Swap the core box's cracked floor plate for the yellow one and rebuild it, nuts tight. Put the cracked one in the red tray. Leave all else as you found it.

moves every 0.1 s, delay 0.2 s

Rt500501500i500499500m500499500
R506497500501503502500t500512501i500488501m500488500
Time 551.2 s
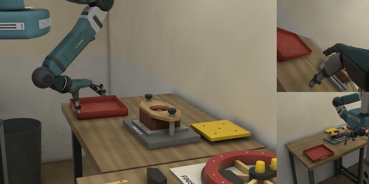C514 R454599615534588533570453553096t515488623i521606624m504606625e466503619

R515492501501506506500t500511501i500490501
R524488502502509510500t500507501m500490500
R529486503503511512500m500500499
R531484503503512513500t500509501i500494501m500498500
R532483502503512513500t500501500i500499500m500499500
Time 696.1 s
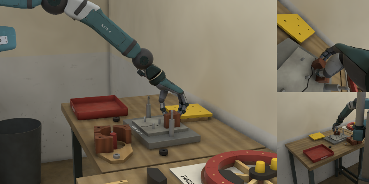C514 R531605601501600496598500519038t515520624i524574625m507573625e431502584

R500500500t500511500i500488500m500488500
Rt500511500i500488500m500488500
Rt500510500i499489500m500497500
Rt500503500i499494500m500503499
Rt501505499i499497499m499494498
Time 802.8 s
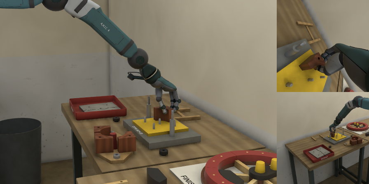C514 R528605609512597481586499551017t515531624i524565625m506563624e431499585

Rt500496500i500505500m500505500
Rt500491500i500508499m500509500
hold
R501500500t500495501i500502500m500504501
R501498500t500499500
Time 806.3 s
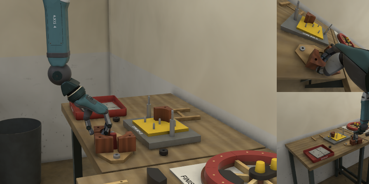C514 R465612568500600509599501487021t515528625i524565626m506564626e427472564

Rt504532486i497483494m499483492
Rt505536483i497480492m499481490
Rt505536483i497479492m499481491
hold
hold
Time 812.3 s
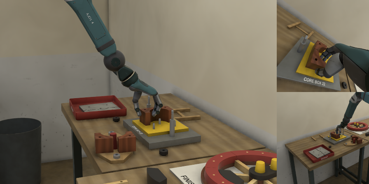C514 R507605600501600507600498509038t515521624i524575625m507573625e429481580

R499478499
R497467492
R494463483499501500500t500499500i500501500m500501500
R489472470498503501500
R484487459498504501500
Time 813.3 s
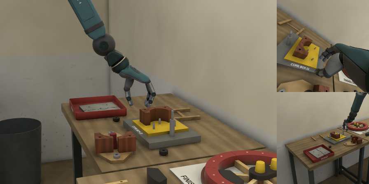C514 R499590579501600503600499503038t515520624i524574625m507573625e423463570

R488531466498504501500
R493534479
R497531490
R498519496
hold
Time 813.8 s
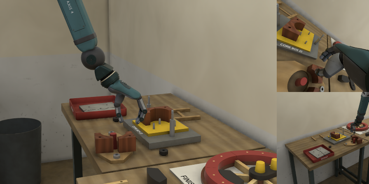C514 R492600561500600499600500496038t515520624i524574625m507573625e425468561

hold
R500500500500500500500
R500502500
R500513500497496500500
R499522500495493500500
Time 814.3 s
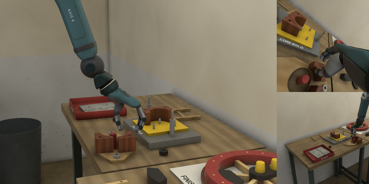C514 R492605560500600499600500495038t515520624i524574625m507573625e427472560

R500518500496494499500
R500507500
hold
R500499500500500500500t500505500i500495500m500494500
R500500500t500511500i500489500m500488500
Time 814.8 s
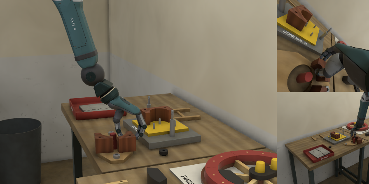C514 R492612560501600494600500502038t515520624i524574625m507573625e429478560

Ri500489500m500488500
Rt500510500i500489500m500497500
Rt500504499i499499499m499497498
Rt502518494i498495497m499490495
Rt503530487i497488494m499482491
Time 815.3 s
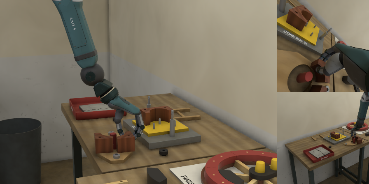C514 R492612560501600494600500503021t515528625i524562625m507565626e429478560

Rt504533485i498485494m499481491
Rt503533485i498483494m499479491
hold
hold
hold
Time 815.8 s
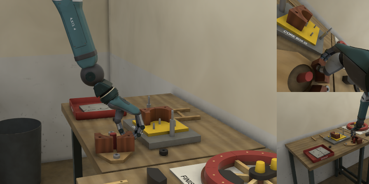C514 R492612560501600494600500502017t516531623i524562624m507565625e429478560

hold
R500490500
R500478500
R500461501
R502449502
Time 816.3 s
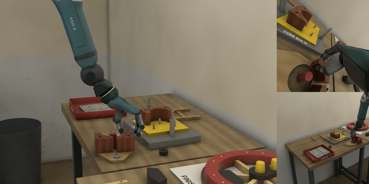C514 R492611560501600494600500502017t516531624i524561624m508565625e429477560

R507445507500499500500
R514449513500498501500i497485495
R525461524501497501500
R534475532501496500500
R539488538501495500500
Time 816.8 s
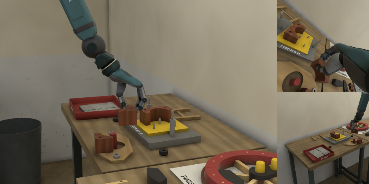C514 R495587562501600494600499504017t516531624i524561624m508565625e420459562

R541496540501495500500
R542499541502496500500
R542500541502496499500
R542500541502496499500
R540504539501496499500
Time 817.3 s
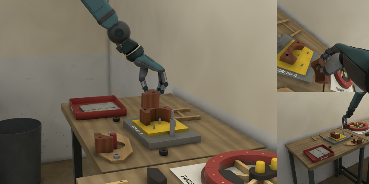C514 R514580581500600497599500512017t516531624i523562625m508564625e423465571

R533520532501497500500
R523535523
R512536512501500499500
R504527504
R500520500
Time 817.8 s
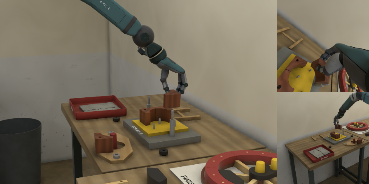C514 R532587598499600499598501518017t516531624i523562625m508564625e431487578

R499517500
R500511500
Rt502533485i499485494m497479490
hold
hold
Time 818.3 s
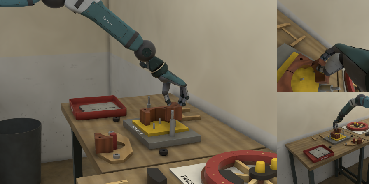C514 R533598599500600499598500517017t516531624i523562625m508564625e432497579

Ri497487495
hold
R498502501500499500500
R497505501
R497508501
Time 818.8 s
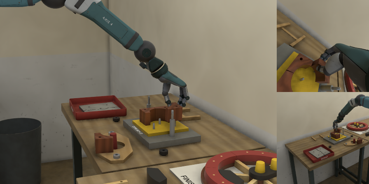C514 R533598599501600499598499517017t515531624i523561625m508564625e432497579

R499508500
R500506500
hold
hold
hold
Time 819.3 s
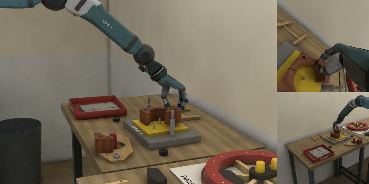C514 R532601600501600499598499518017t515531624i523561625m508564625e433499579

hold
hold
R500499499
hold
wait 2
R500507500
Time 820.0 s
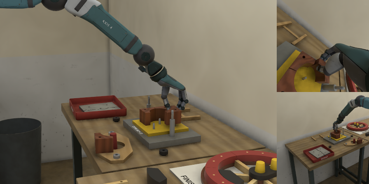C514 R532601600501600499598499518017t515531624i523561625m508564625e433499579

R500513500
R500512500
hold
hold
hold
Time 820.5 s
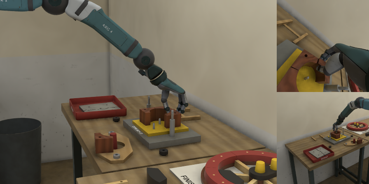C514 R532605600501600499598499518017t516531624i523562625m508564625e433502579

Rt501518494i500493498m498489495
Rt499500500i500499500m500499500
R500501498500500500500t500498500i500502500m500502500
Rt500496500i499504500m501504500
R500501499t499492500i500510500m500508500
Rt499491500i500511500m499508499
Rt499494500i500506500m498504499
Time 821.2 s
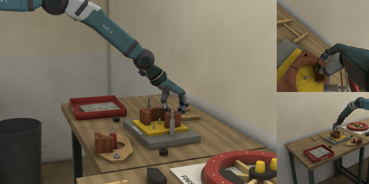C514 R532605600501600499598499518024t516527624i523565625m509568626e433502579

Rt500499500
R500494500i500499500m499499500
R500484500
R495471497499499499500
R485461491498498499500
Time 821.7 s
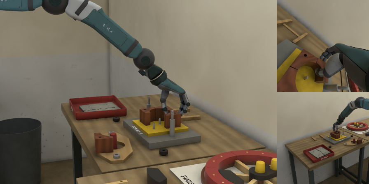C514 R533604600501600499598499518036t515521624i523572625m507573625e433502579

R472464482496496499500t500499500i500501500m500501500
R459480474494494498500
R451495469492493498500
R449500468492494498500
R449501467492494498500
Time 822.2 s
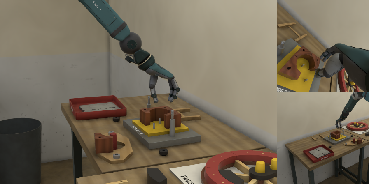C514 R520590591505600492597497525037t515521624i523573625m507573625e429478577

R449501467492494498500
R449501467491495498500
R449501467491495499500
R449502467491495499500
R449502466491496499500
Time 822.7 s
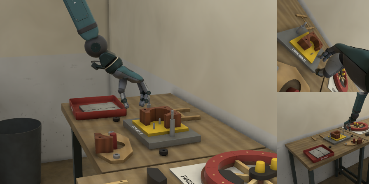C514 R494589575511597479594497535038t515520624i523573625m507574625e422462570

R452509468492497499500
R457522471493498499500
R468533478494498499500
R482538486496499500500
R493531493
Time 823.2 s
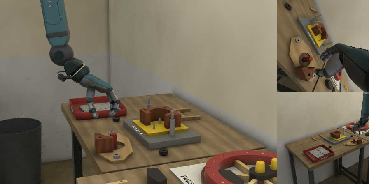C514 R469595559516593466591499541038t515520624i523573625m507574625e419457563

R498516498
hold
R499500500
hold
R500507500
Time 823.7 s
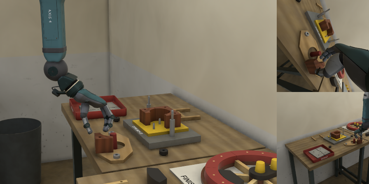C514 R466605557516592464591500541038t515520624i523573625m507574625e425467561

R500519500500500499500
R500521501t500511500i500489500m500489500
R500513501
Rt500511500i500489500m500488500
R499500500t500502500i500501500m499500500
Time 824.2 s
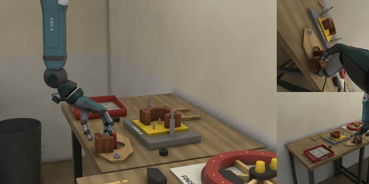C514 R467612557516592464591500541029t515525624i524568625m507569625e427473561

Rt501513496i499496498m499495497
Rt503527490i498490496m499489494
Rt504535484i498483494m499482492
Rt504532485i498483494m499483492
Rt504533484i498481493m499480491
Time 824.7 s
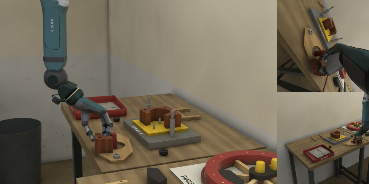C514 R466612557516592464591500541019t516531624i523565625m506566625e428474561

Rt503533485
hold
hold
hold
R500490500
R500478500
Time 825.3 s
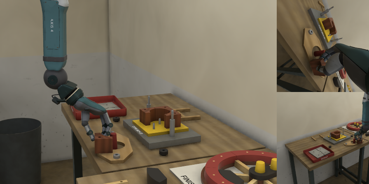C514 R466612557516592464591500541018t516531624i524564625m507565625e428474561

R500462500499499500500
R502450501
R507445506500498500500
R514449512500497500500
R525461520500495500500
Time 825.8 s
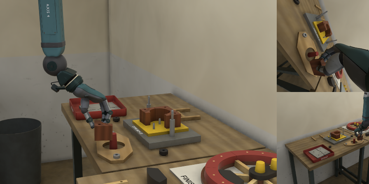C514 R467598557517592464591500542018t516531624i524564625m507565625e421461561

R535475527500493500500
R542488533500492500500
R543496536500492500500
R543500537500493500500
R543500536500493500500
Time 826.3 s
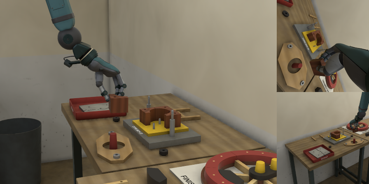C514 R481580568520592465586500550018t516531624i524564625m507565625e413449567

R543501536500494499500
R542505536500494499500
R534520529500495499500
R524534521
R512535512
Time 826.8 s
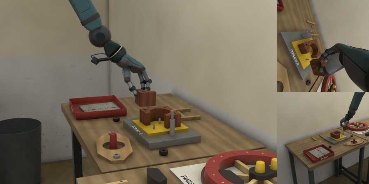C514 R503581586524591467580501560018t516531624i524564625m507565625e419459576

R504527505500499499500
R499520501
R498517500
R500510500
hold
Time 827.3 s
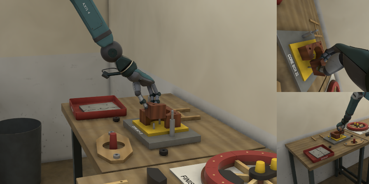C514 R510596591525591468578501563018t516531624i524564625m507565625e427474579

R500500500
hold
hold
hold
R501502501
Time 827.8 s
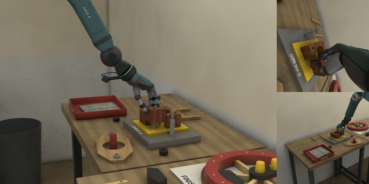C514 R510598592526591468578500563018t516531624i524564625m507565625e427476579

R501504503500499499500
R501507503
R500509501
R500506500
hold
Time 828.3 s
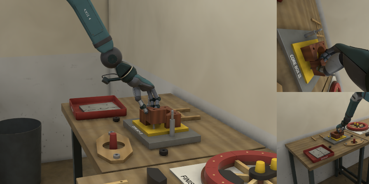C514 R510600592526591468577500563018t516531624i524564625m507565625e428477580

hold
R500507500
R500514500t502533485
R500512500
R500504500
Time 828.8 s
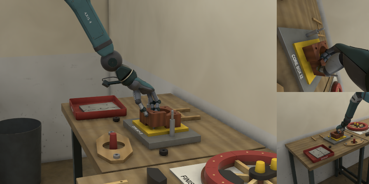C514 R510604592527591468577500563018t516531624i524564625m507565625e429480580

hold
hold
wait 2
Rt501518494i499491497m499490496
Rt500499500i500499500m500499500
Rt500498500i500502500m500502500
